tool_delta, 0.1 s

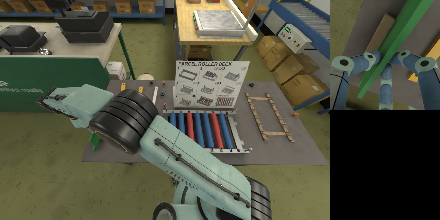R -381 570 222, 0 100 0, 100 0 0, 10, tips 0 -14 147, 10 8 146, -9 8 146. Base. Head 1 60. Camera 645, 0 87 50, 100 0 0

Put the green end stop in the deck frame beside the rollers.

R500500498500500500490t500507497i496496497m503495498 B500500500 E499500
